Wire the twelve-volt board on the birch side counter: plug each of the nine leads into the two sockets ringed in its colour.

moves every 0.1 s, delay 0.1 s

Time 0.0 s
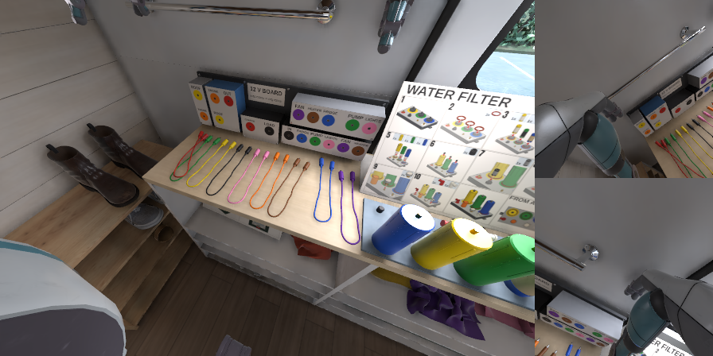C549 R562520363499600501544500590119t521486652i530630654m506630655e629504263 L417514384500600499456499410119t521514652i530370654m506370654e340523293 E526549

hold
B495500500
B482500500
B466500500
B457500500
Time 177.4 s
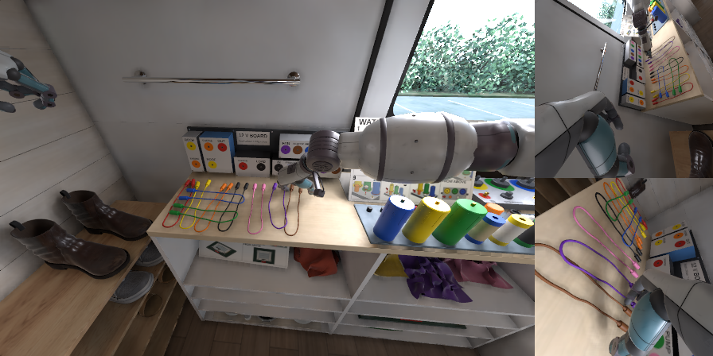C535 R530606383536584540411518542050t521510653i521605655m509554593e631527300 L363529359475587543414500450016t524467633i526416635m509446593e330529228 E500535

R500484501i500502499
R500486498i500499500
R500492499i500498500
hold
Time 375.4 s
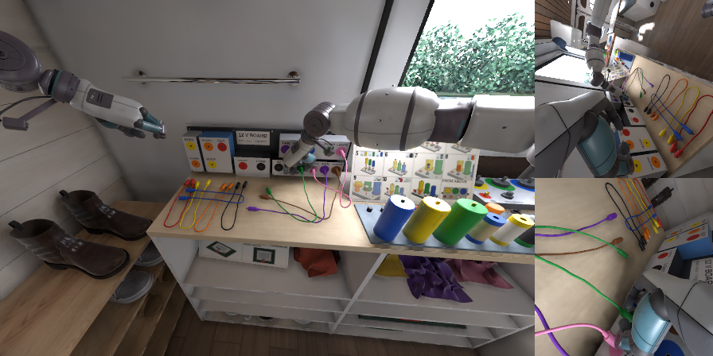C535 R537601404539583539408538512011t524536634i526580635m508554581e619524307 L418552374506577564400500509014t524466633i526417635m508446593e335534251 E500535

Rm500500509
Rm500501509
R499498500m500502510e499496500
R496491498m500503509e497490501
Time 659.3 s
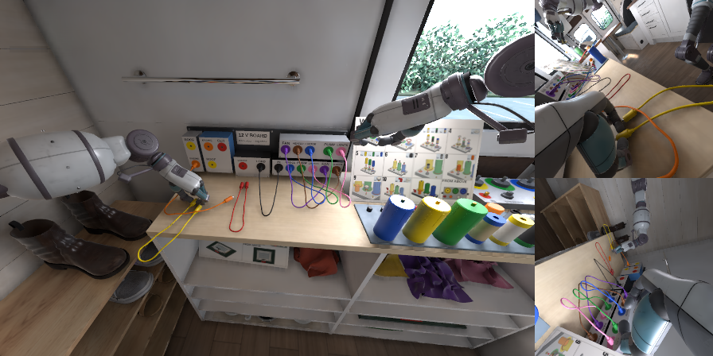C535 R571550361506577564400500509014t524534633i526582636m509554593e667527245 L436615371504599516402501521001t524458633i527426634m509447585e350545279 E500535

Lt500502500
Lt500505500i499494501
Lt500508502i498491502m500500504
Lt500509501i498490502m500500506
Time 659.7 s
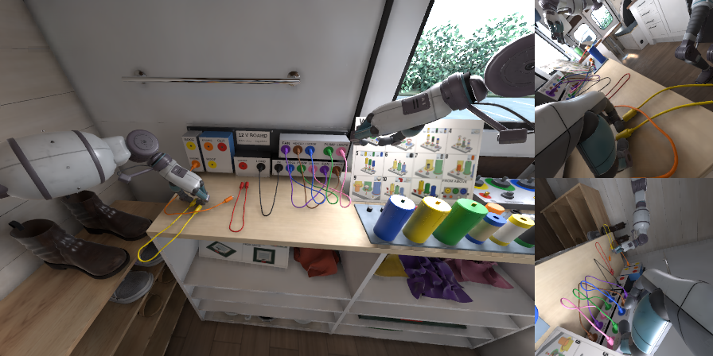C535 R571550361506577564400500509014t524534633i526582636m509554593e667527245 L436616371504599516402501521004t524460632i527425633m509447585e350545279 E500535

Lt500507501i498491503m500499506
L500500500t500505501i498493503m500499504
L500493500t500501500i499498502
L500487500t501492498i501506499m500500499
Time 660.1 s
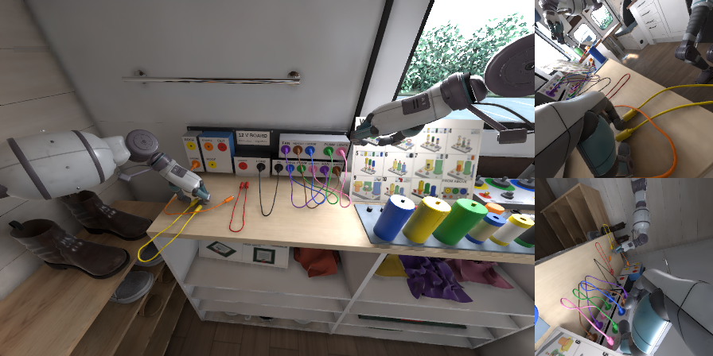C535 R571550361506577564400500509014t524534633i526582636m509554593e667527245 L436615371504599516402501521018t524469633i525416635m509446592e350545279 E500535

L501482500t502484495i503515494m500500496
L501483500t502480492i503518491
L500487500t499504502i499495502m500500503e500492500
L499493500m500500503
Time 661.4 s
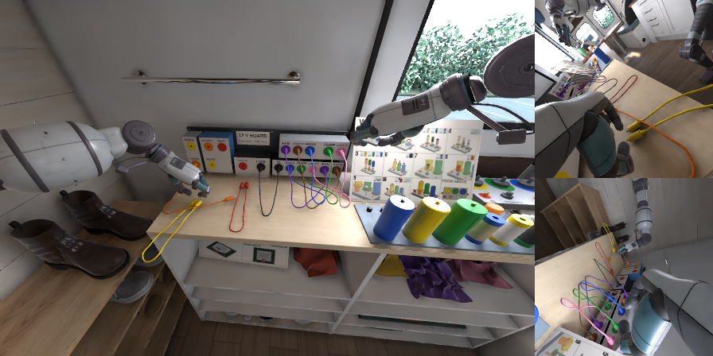C535 R571550361506577564400500509014t524534633i526582636m509554593e667527245 L436610376504598521402501518013t524465633i526418635m509446593e351544280 E500535

L499513508500499500500
L500511500498499500500
L499507494498499501500
L499502490e496496495
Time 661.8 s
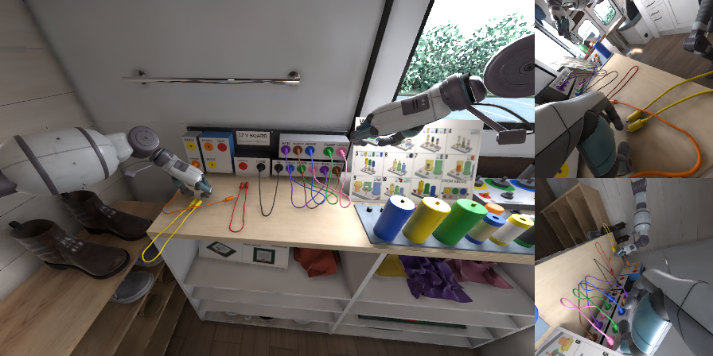C535 R571550361506577564400500509014t524534633i526582636m509554593e667527245 L436615379504598521401501517013t524465633i526418635m509446593e352546281 E500535

L498500489499500500500e496496495
L498500488
L498501489
L498504492
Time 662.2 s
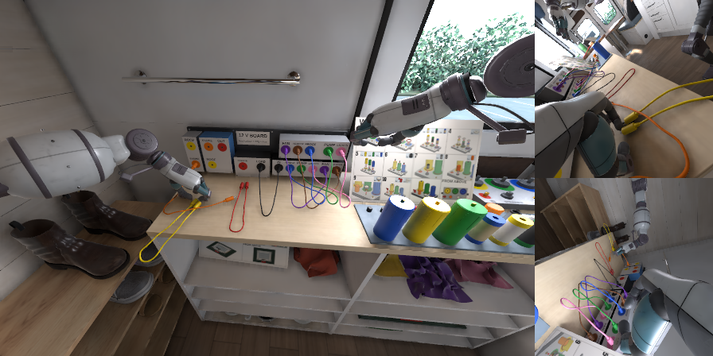C535 R571550361506577564400500509014t524534633i526582636m509554593e667527245 L435615374504598519401500516013t524465633i526418635m509446593e349545278 E500535

L500506496
L500506498
Li500499502
Lt500497500i500502501
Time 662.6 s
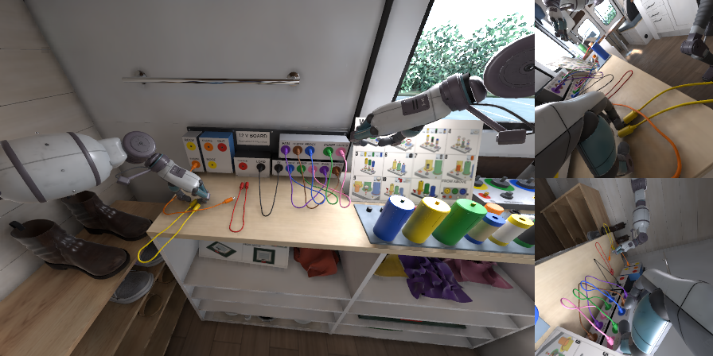C535 R571550361506577564400500509014t524534633i526582636m509554593e667527245 L435616373504598520401501516013t524465633i526419634m509446593e349545277 E500535

Lt500495500i500503501
hold
Li500503501
Li500503501
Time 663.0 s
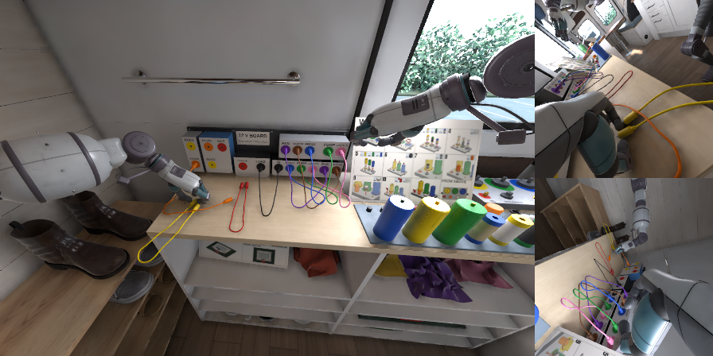C535 R571550361506577564400500509014t524534633i526582636m509554593e667527245 L435616372504598519401501516007t524461633i526421634m509446593e349545277 E500535

hold
Lt500498501i500503502
Lt501497501i500503502
Lt501497500
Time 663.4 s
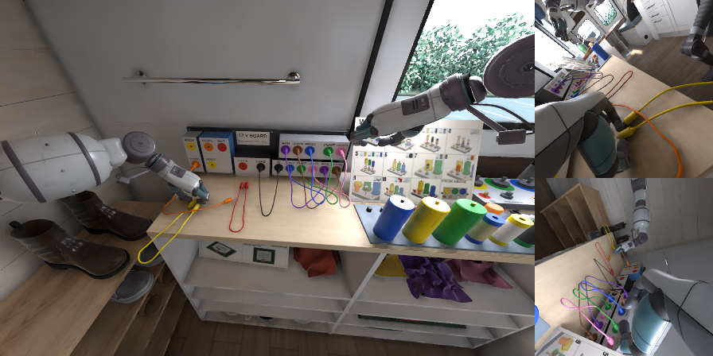C535 R571550361506577564400500509014t524534633i526582636m509554593e667527245 L435616372504598519401501516005t523460633i527423634m509446593e349545277 E500535

Lt500497500i500504501
Lt500501500
Lt500499499i500501500m500500499
Lt501496497i501503498m500500496
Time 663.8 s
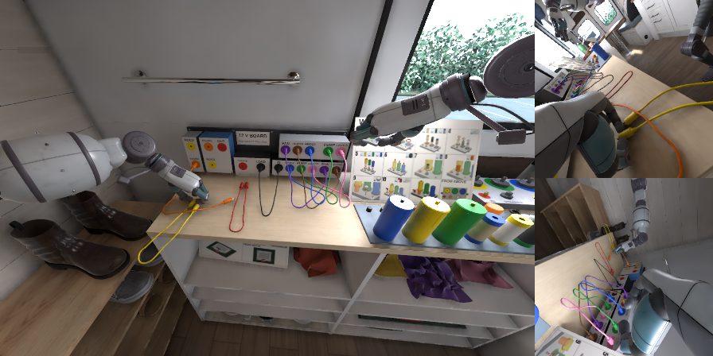C535 R571550361506577564400500509014t524534633i526582636m509554593e667527245 L435615372504598519401501516002t524458633i527426635m509446593e349545277 E500535

Lt501492496i501505497
Lt501493497m500500496
Li501505499m500500496
Lm500500496
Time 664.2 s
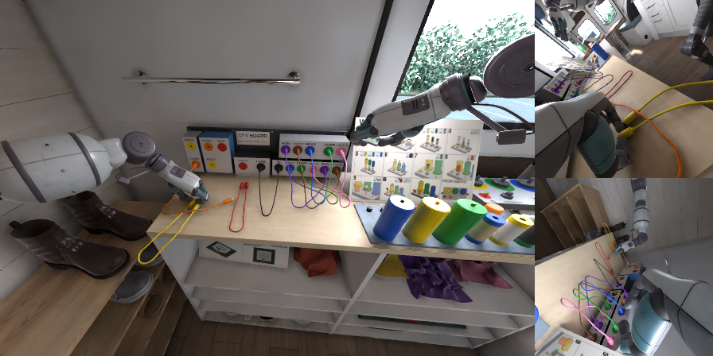C535 R571550361506577564400500509014t524534633i526582636m509554593e667527245 L435616372504598519401501516000t524456632i527426633m509446589e349545277 E500535

Lm500500496
Li501506499m500500496
L499502502t501491496i501509497m500500496
L500499505m500500496
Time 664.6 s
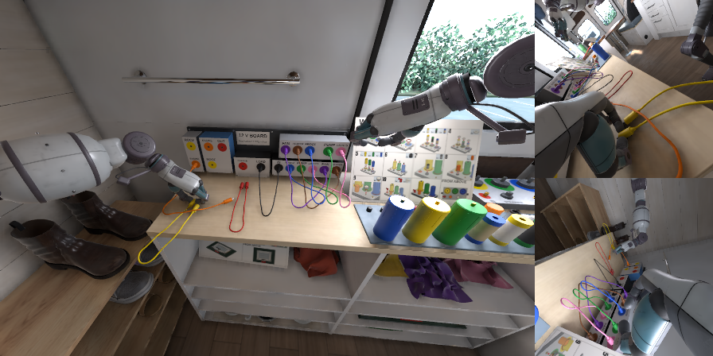C535 R571550361506577564400500509014t524534633i526582636m509554593e667527245 L435616372504598519401501516000t524456632i527426633m509446583e349545277 E500535

L503498511t501490496i501510497m500499497
L507498518t501491497i501508497
L511499521t501495498i501505498m500498498e514499519
L512499521t501497499i501504498m500499499e515498520
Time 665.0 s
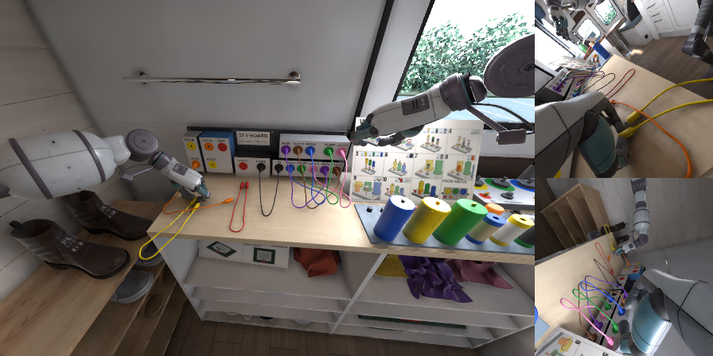C535 R571550361506577564400501509014t524534633i526582636m509554593e667527245 L436615377504598519401501516000t524456632i527427635m509445579e353545282 E500535

L514499520e515498519
L516500519
L510500517
L497500514t501495498
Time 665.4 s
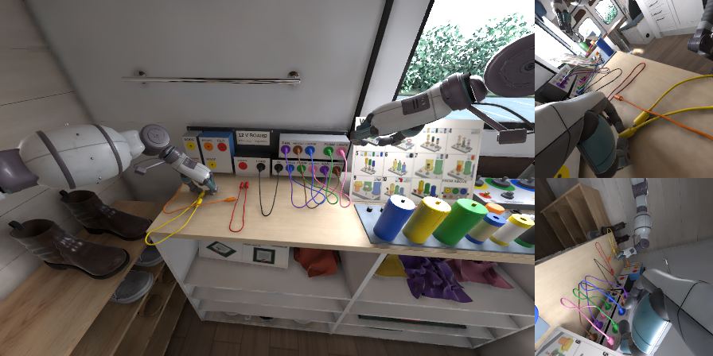C535 R571550361506577564400501509014t524534633i526582636m509554593e667527245 L442615384504598519401501516001t524457633i527427635m509444578e358545288 E500535

L486500511
L480500508
L480500506
L485500505e498498498
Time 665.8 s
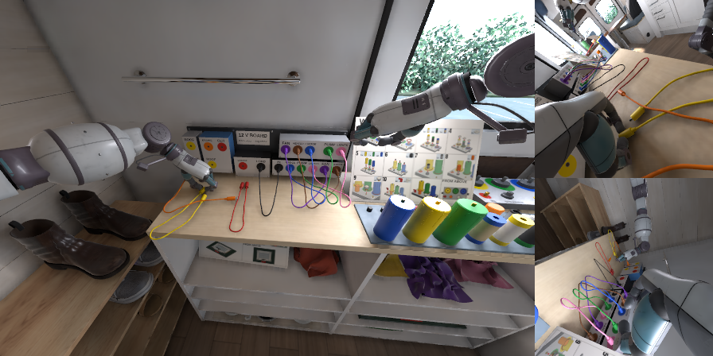C535 R571550361506577564400500509014t524534633i526582636m509554593e667527245 L438615389504598519401501516001t524457633i527427635m509444578e359546290 E500535

L492500503
L497500502
L499500500
hold
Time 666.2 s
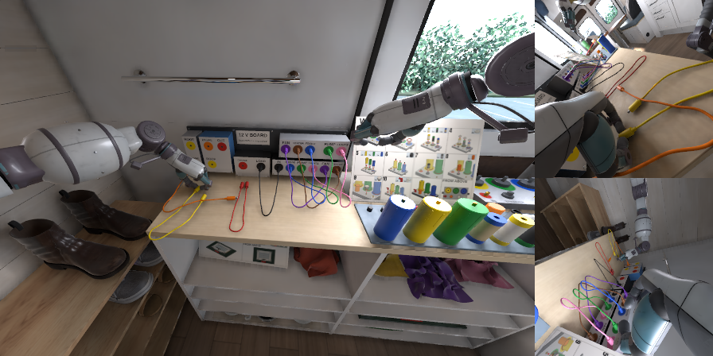C535 R571550361506577564400500509014t524534633i526582636m509554593e667527245 L434614390504598519401501516001t524457633i527427635m509444578e359545289 E500535

hold
hold
L495501496
L489501490
L488501484
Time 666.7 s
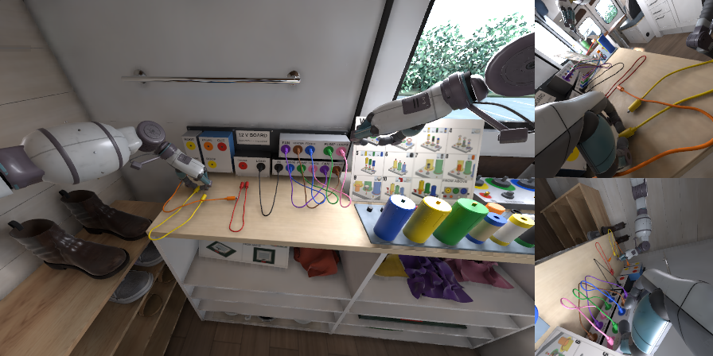C535 R571550361506577564400500509014t524534633i526582636m509554593e667527245 L433614390504598519401500516001t524457633i527427635m509444578e358545289 E500535

L491500480
L496501477e486497482
L499501478e488496484
L508501485
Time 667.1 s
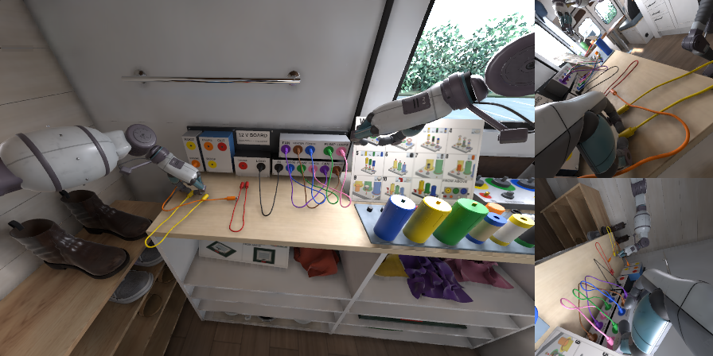C535 R571550361506577564400500509014t524534633i526582636m509554593e667527245 L429615381504598520401500516001t524457633i527427635m509444578e352545280 E500535

L515501493
L521501497
L520500499
L512500502
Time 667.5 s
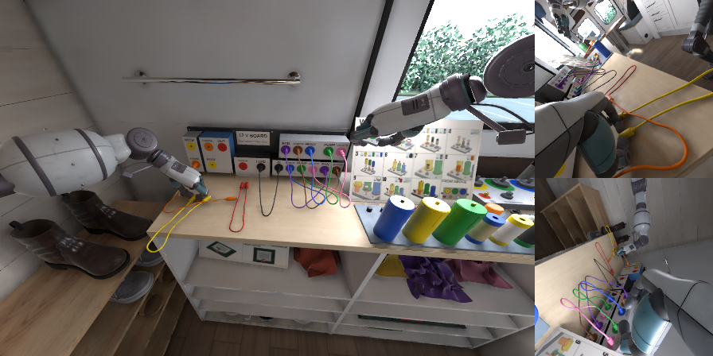C535 R571550361506577564400500509014t524534633i526582636m509554593e667527245 L435615378504598519401501516001t524457633i527427634m509444578e352546282 E500535

L502500506
L492501511
L487501514e503499504
L489502514e505498507
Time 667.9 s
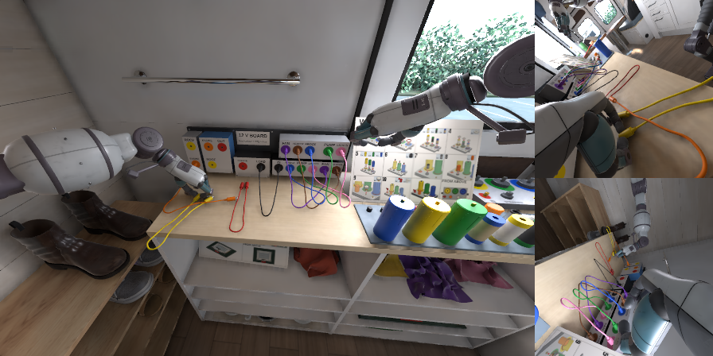C535 R571550361506577564400500509014t524534633i526582636m509554593e667527245 L436615381504598519401501516001t524457633i527427634m509444578e354546284 E500535

L495502512t501493498i501506498
L499502508t501494498i501505499
Lt501493497i501506498
Lt501492496i501508497
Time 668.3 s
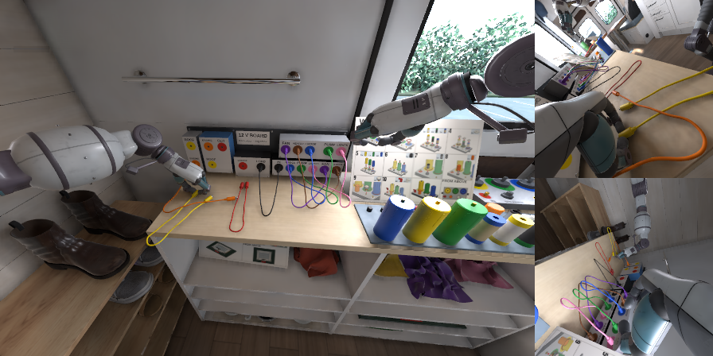C535 R571550361506577564400500509014t524534633i526582636m509554593e667527245 L433615385504598519401501516000t524456633i527427635m509444578e355545286 E500535

Lt501491496i501509496
Lt501489495i501510495
Lt501488495i502511495
hold
